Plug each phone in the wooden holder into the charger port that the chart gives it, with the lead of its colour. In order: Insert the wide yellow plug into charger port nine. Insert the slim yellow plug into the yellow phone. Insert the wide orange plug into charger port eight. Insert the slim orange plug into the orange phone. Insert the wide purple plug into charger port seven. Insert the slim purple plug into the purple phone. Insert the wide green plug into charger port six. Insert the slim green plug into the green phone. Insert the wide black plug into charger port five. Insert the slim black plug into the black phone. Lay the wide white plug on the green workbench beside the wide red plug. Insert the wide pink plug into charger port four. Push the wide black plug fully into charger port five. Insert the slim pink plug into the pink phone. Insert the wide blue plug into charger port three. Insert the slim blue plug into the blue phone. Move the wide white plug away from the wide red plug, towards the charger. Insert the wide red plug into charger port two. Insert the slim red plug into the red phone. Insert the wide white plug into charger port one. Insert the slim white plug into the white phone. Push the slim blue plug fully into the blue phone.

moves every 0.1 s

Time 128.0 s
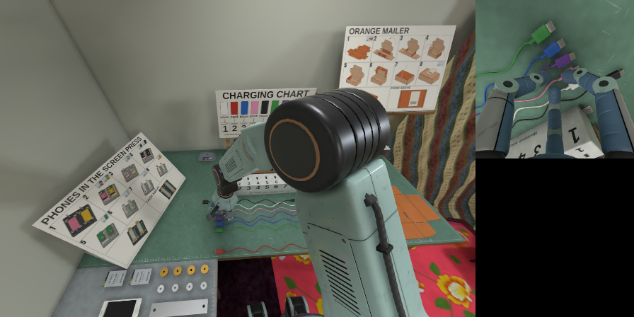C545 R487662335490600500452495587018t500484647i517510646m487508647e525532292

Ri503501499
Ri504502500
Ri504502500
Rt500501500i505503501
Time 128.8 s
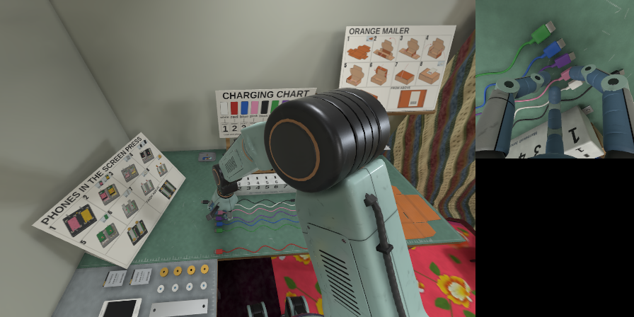C545 R487662335490600500452495587024t500485647i527516646m487508647e525532292

hold
hold
R500504499500499500500
R499507498
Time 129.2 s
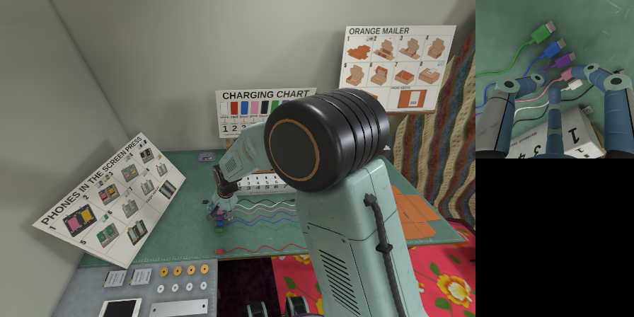C545 R487662335490599500452495587026t500485647i529517647m487508647e525532292

R498508497500499501500
R499508497500498501500
hold
hold
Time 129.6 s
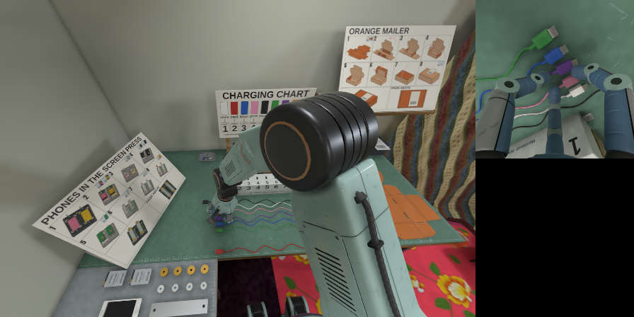C545 R487666334489599500449495586026t500485647i529517647m487508647e524533293

R500500500
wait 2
R500501500
R500503500501500499500
R500507500
R500510500
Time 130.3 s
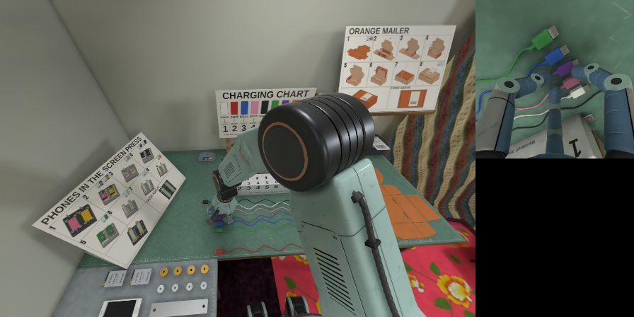C545 R487667334490600500449495586026t500485647i529517647m487507647e523534294

R500510500
R500508500
R499504500
R498504500
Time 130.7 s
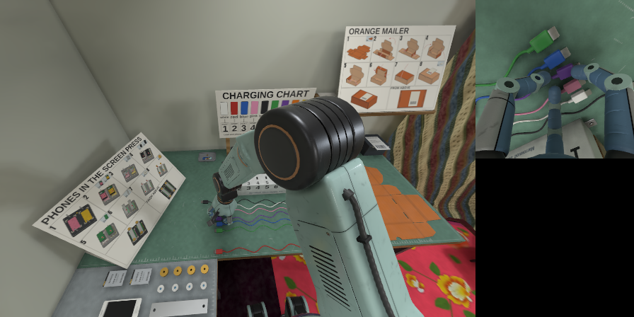C545 R486670335489599500450494586026t500485647i529516646m487507647e522536295

R498504500
R498504499
hold
R499504500
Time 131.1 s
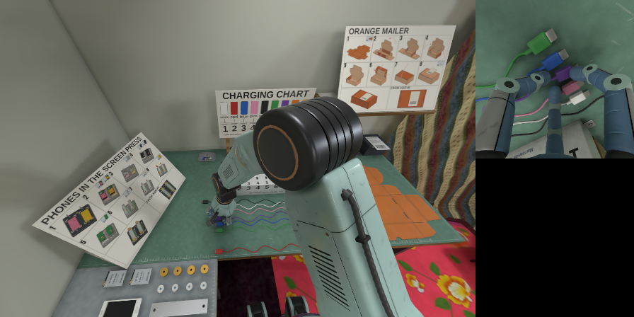C545 R486670334489599500450494586024t500485647i526515645m487507647e522536295

Ri502501501
hold
Rt500502500i502501501m501499500
Rt500505500m504498499
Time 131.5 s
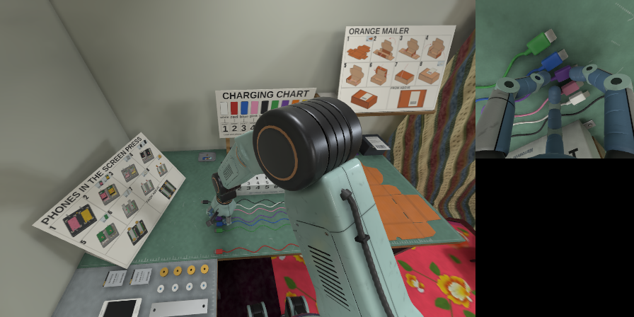C545 R485670334489599500450494586024t500485647i526515644m487507647e522536295

Rt500506500
Rt500507499i501501501m505497499
Rt500508497m505497498
Rt500509496m505497498
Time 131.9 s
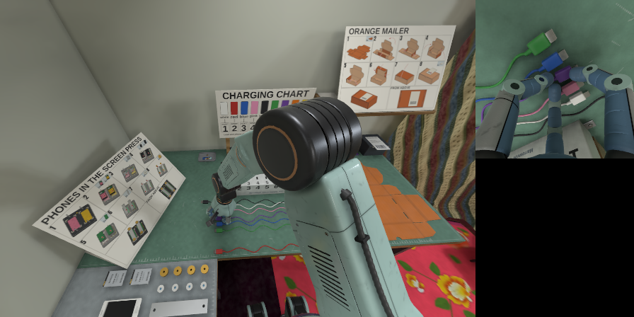C545 R485670334489599500450494586016t500491647i526515644m492505646e522536295

Rt500510494
Rt500506497m503498499
Rt500503499i501500501
Rt500501500
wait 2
R499503500t500502501i500500503m502497501
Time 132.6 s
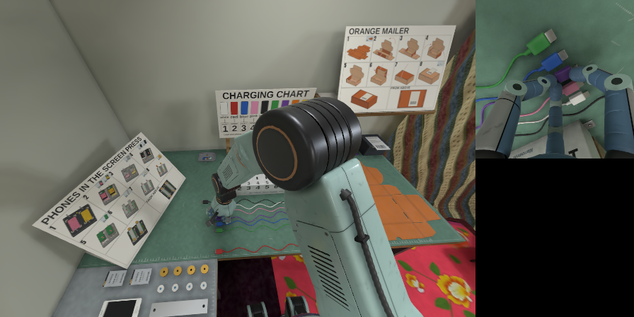C545 R485670334489599500450494586013t500494645i526515644m494505646e522536295

R498503500
R497503500t500503501
R497504500t500505500i499499502m505496499
R496504500t500506499i499499502m506495499
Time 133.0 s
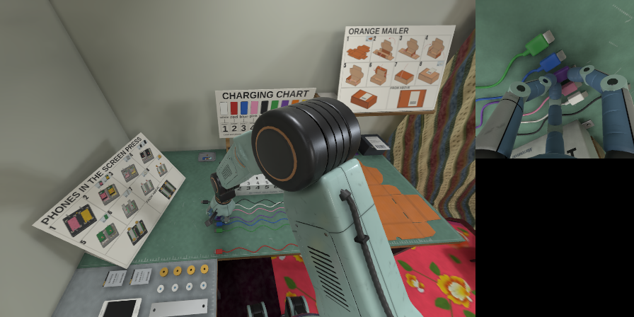C545 R484670334490599501449494586011t500494648i523514645m493505648e521536295

R496504500i498499502
R496504500i498498501
R496503500i497498501m504498497
R497501500i496498500
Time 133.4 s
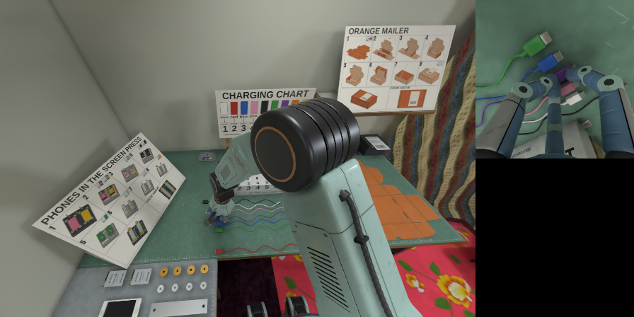C545 R484670334490599500450494586008t500495648i522512646m494503649e521536295

R498499499
R499495499i496498500
R500492500500500499500i496498501
R501492500500500493500m504496498
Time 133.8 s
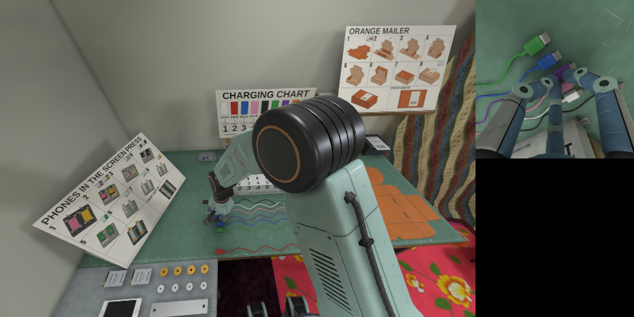C545 R484668334490600500450495586006t500496648i518510647m493506649e521535294

R501495499500500486500t500500499i496498500
R502495500500500479500i495497500
R503494501500500474500i495497499
R504494501501500472500i495497500
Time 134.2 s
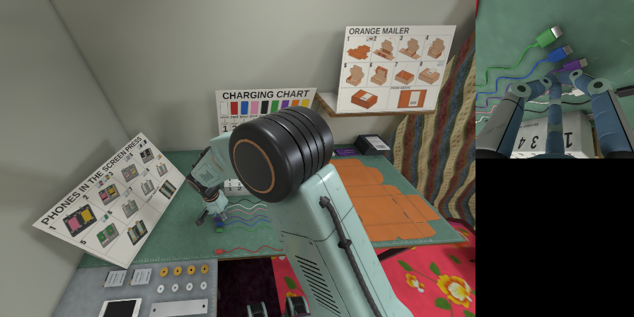C545 R486665334519598500450510586003t500495648i513507647m493505649e514538293

R505496500501500471500i495497500
R506499500501500471500i496497500
R506501500501500472500i495497500
R505502500501501476500i494497499
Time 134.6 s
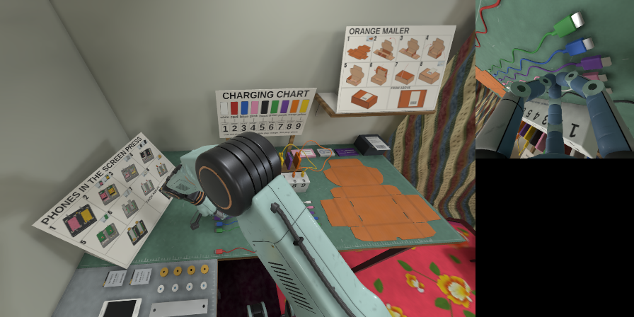C545 R490663334561579501459530586000t500494648i508505648m493505649e501550295

R505502499500500482500t500503498i497499499m505496497
R503502499500500489500i498499498
Ri498499498
Rt500504498i496498498m506497496
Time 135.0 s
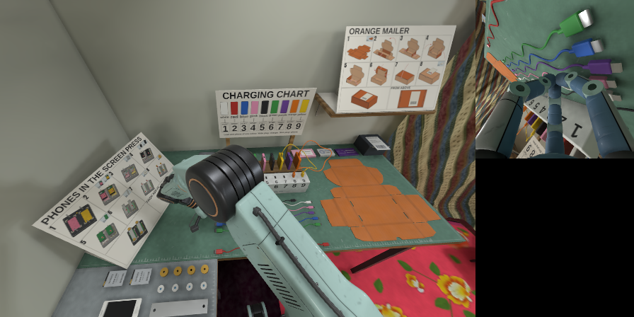C545 R491663334571570501464535587000t500494648i508505647m493504649e495558296

Rt500504497i495497497m507496495
hold
Rt500504497i495497497
R500500500500500504500t500502498i497498498m504498497
R499499501500500510500t500493500i504503500m496503499
R498498502500500516500t500484500i511507500m487508499
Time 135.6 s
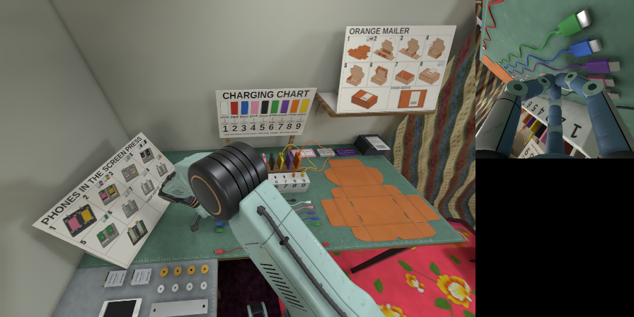C545 R491664334568573501462533586000t500493647i508504647m493504648e498555296

R498499501500501522500t500482500i513508500m485509499
R499499501499501526500m488507500
R499498501499500527500m494503500
R498499501499500527500t500499500
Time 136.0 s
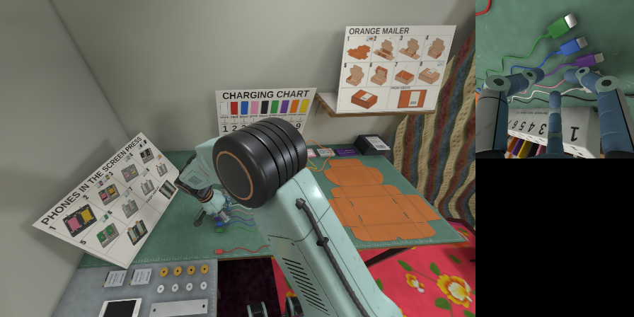C545 R489664335535594500453517587032t500475646i520512646m479513647e510542294

R498499501499501527500m500499500
R499499502500501524500t500501500
R500499502500501521500
R499500501499501516500
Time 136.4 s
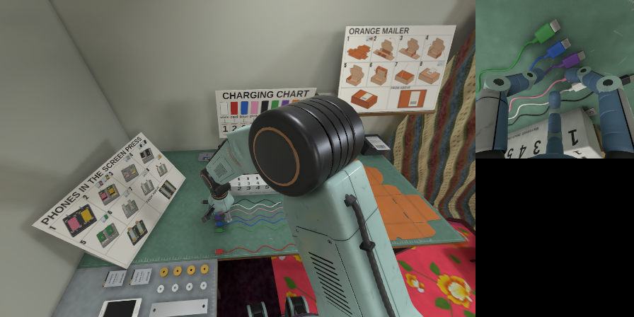C545 R487664335500600500451500587032t500476646i521512646m479512646e521534292

R498500501500500511500
R498500501500500506500
hold
hold
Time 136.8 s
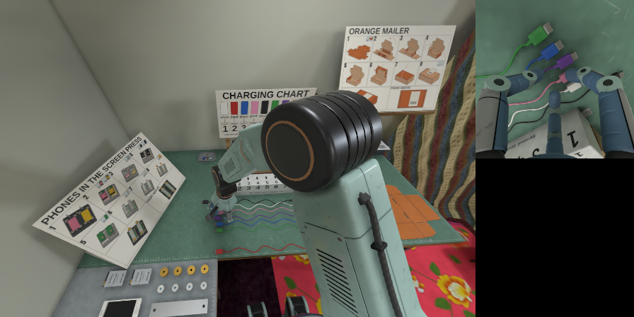C545 R486664336490599500452495588032t500476646i521512646m479512646e524533293

Rt500501500i502501500m501499500
Rt500504502i504502500m503498501
Rt500504501i504502500
Rt500505500i504502500m503498500
Rt500506499i505502500m504498500
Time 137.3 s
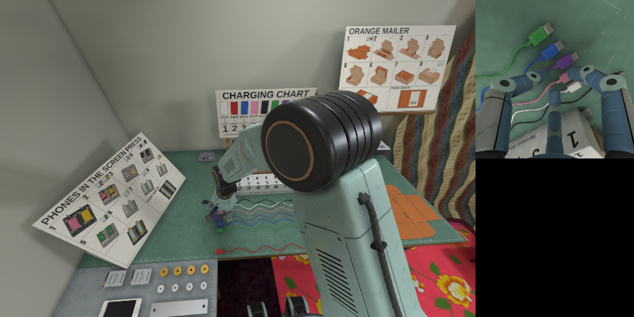C545 R486664336490599500452495588031t500479648i524514646m481510647e524533293

Ri505502500m504498499
Rm504498499
Ri502501500
hold
Rm501500500
hold
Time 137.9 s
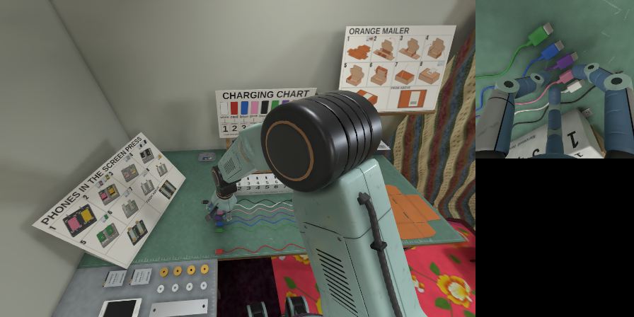C545 R486664336490599500452495588027t500485647i529517647m486508646e524533293

hold
R499505498500498502500
R498510497500497503500
R498512498
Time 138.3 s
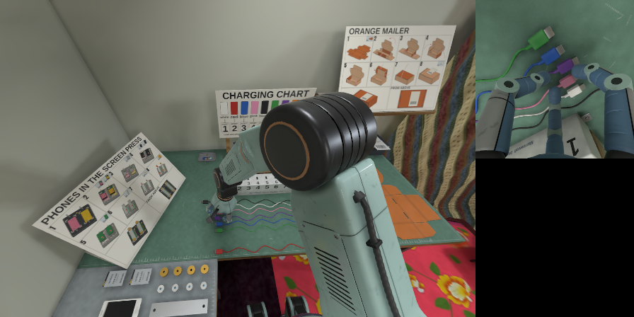C545 R486667335487599499450494586027t500485647i530517647m487508646e524534294

R499512499501499501500
R499510499
R500507499
R498504500
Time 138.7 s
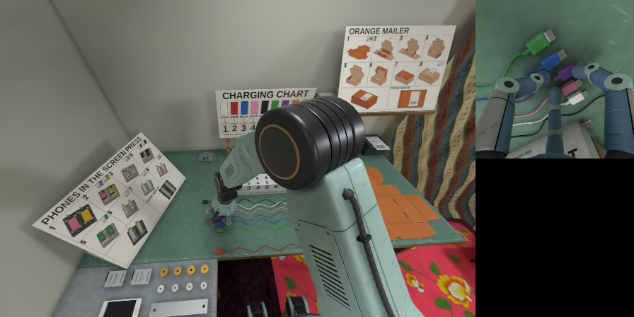C545 R485670334486599500449493586027t500485647i529516646m487508646e522536295

R497502500
R496503500
R496503500i501501501
hold
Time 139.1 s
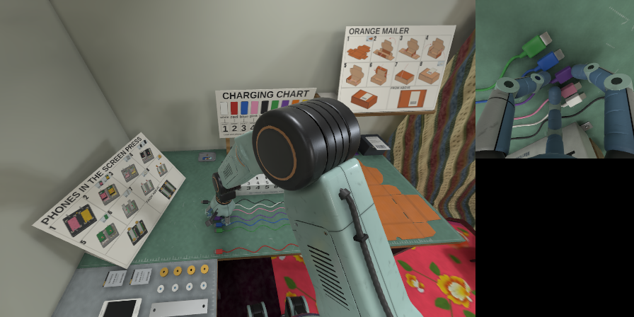C545 R484671334487599500449493586026t500485646i529516646m487508646e522536296

hold
hold
hold
Rt500505500m503498500
hold
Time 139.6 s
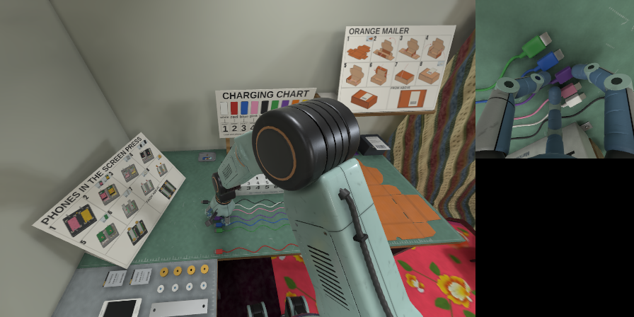C545 R484671334487599500449493586026t500485646i529517647m487508646e521537296

Rm503498500
R499501501m504497499
Rt500502500m505497499
Rm505497498
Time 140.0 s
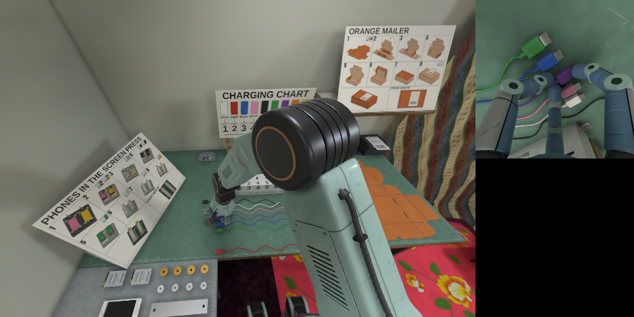C545 R484671334487599500449493586021t500489647i530517647m490506647e521537296

Rt500503499m505496497
Rm506496496
Rt500502499m506495496
hold
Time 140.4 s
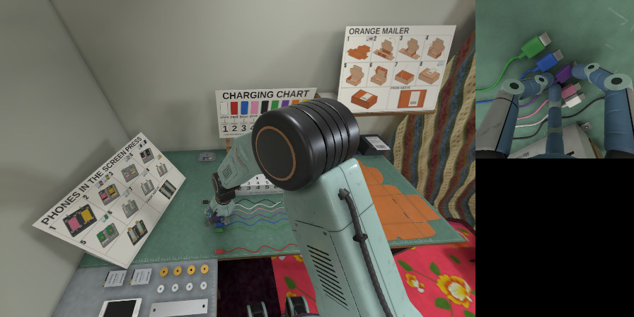C545 R484671334487599500449493586019t500490647i530517647m492505646e521537296

Rt500503499
hold
Rt500499500m501499500
Rt500504498i494497498m504498498
R498501500t500508496i489494497m509495495
R497501500t500512494i485492495m513492492
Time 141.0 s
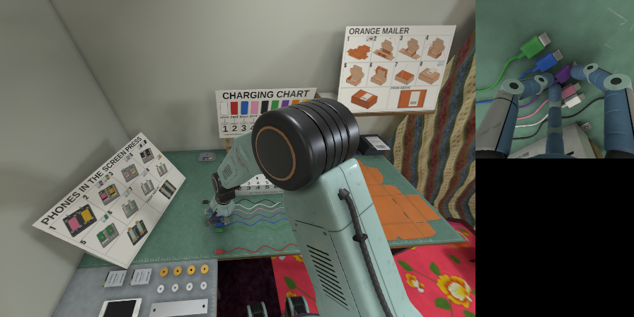C545 R483671334487599500449493586017t500490646i527515646m492505646e521537296

R497501500
R497501500
R497501500
R497500500
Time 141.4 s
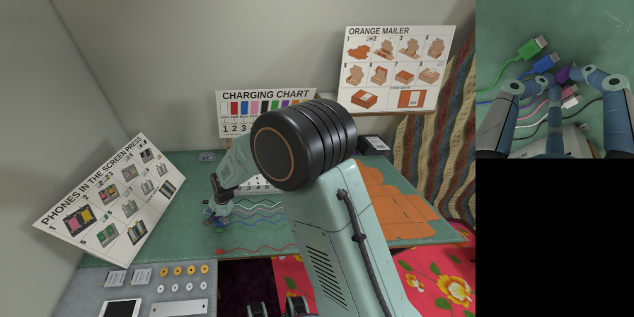C545 R482671334487599500449493586015t500491646i525515646m492505646e521537296

hold
R499498500t500509496i491494497m510493494
R500495500t500507497i493495498m508494495
R500493500
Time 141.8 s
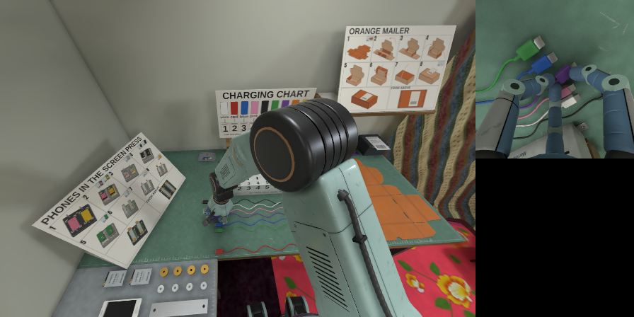C545 R482669334487599500449493586016t500491646i526515646m492505646e521536295

R500491500i492495497m509494495
R500492500499500496500t500508496
R501494500499500491500
R502496500500500485500
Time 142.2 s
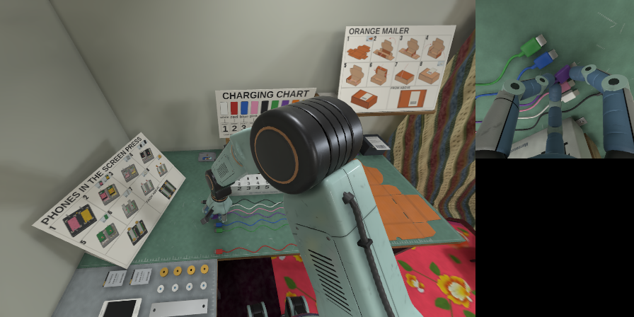C545 R482666334493600499449497586016t500491646i526515646m492505646e520535293

R503496500501500480500
R503495500501500477500
R503495500501500476500t500509495i490494496m511493493
R504496501501500476500t500510495i488493496m512492493
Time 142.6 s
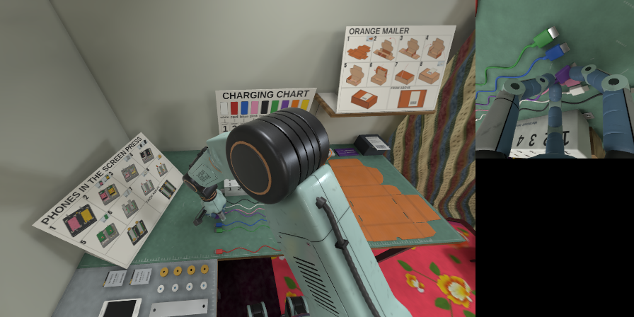C545 R485664334525597500450513586016t500491646i526515646m493505646e512540293

R504498500501500476500t500511495i488493495m513492492
R505500500501500476500
R505501500501500476500i488492495m513491492
R505502500500501479500t500511494
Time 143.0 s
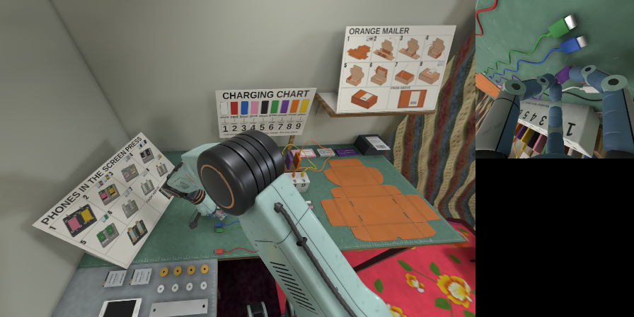C545 R488663335557582501458528586015t500492646i525516646m493506646e500551295

R504502499500500483500
R503502499500500489500
R502501500t500508496i492494497m509493495
hold
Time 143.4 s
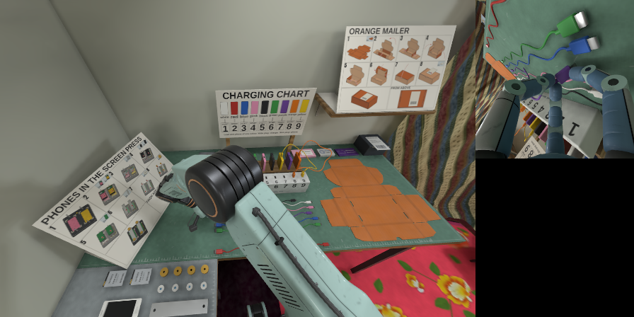C545 R490663334570571501463535586015t500492646i525516646m493506646e495558296

R500500500
hold
hold
R500503500
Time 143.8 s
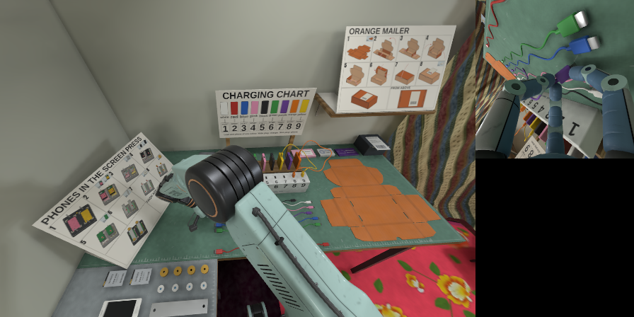C545 R489663334570571501463535586015t500492646i526515646m493506646e495558296

R500506500
R499506500
R498505500
R497505500t500510495i491495496m512493493
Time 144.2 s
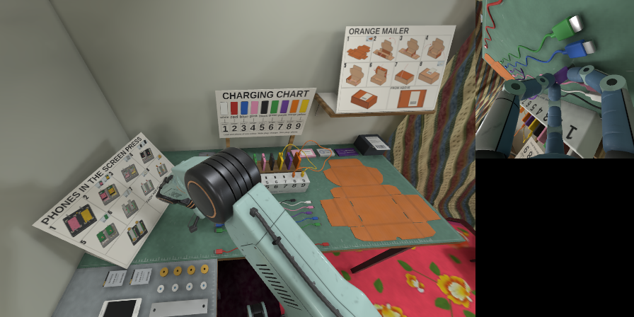C545 R489665335570571501464535586014t500491647i523514645m492504647e494560297

R496504500t500511495i491494497m513492492
R495504500500500503500t500512494i490494496m515492491
R495504500500500507500t500513494
R496503500500500515500
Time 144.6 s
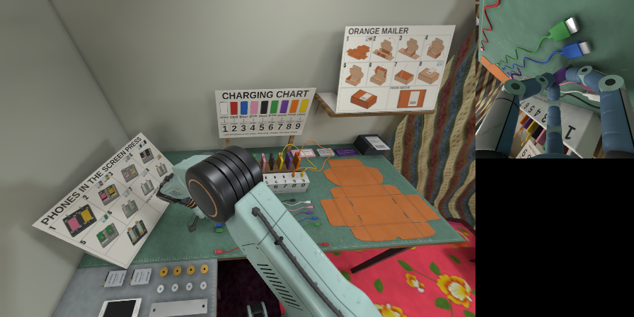C545 R488665335566575501461533586010t500490647i518510644m492503647e495559297

R497503500500500523500
R499504500500500526500
R500505500499500527500
R500506500499500527500
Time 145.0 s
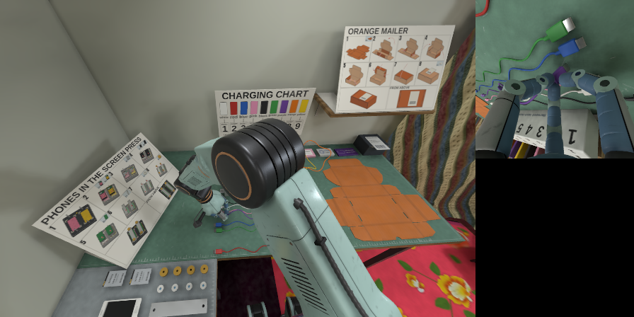C545 R488665335534594500452517586006t500491647i513508641m491504647e507544295

R499506501500500525500
R498507501500500517500
hold
hold
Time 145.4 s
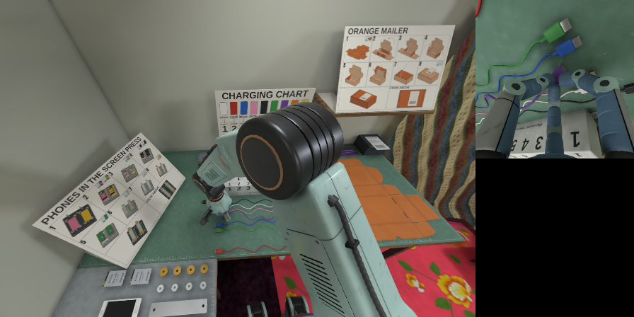C545 R488665335516599500450508586006t500491647i513508641m491504647e516537293

hold
R496507501500500499500
R498504500500500487500
R500501500500500474500
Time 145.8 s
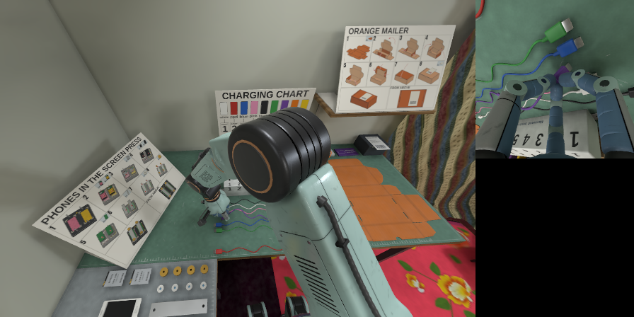C545 R488665334524597500450512586005t500493646i513508641m493507647e513539294

R501500501501500461500t500512494m515488490
R500501501502500457500
R497502500502500470500
R496503499
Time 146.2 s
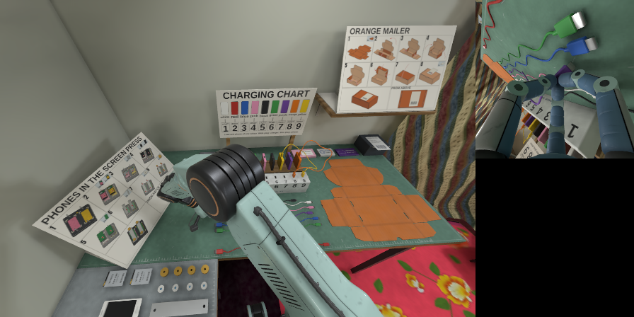C545 R490664335569572501463534586004t500494646i513507641m495508647e496558296

R499505499
R499507499
R496507500
R494506500
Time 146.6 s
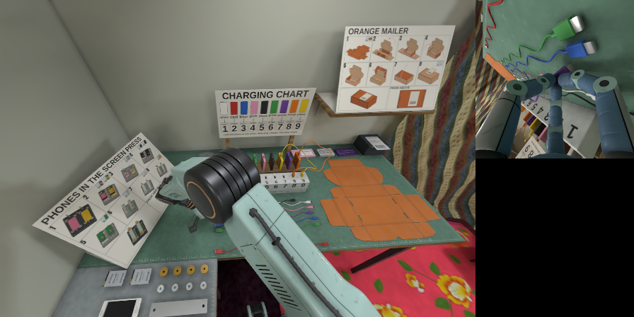C545 R489665335571571501464535586004t500492647i512507641m493505647e494560297

R494506501499500503500
R494507501499500508500
R497507501500500516500
R499507501500499523500
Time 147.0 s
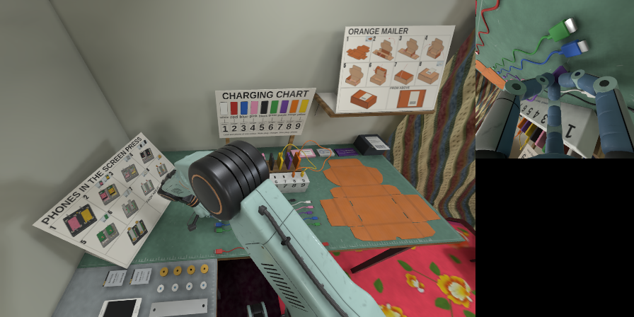C545 R487665335559581501459529586005t500491647i512507641m492504647e497555296

R501507501499499526500
R501509501499500527500
R501509501499500527500
R500510501499500525500
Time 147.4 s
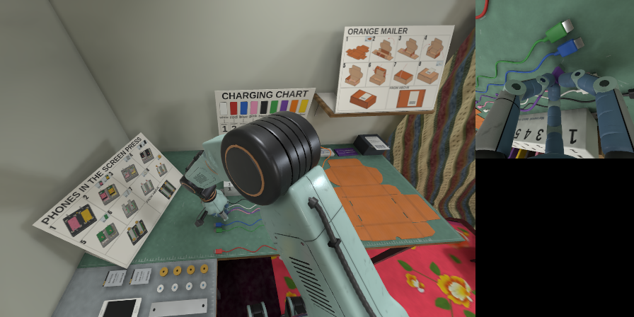C545 R487664335530595500451515586006t500491647i513507641m491504647e510541294

R499511502500500517500
hold
hold
hold
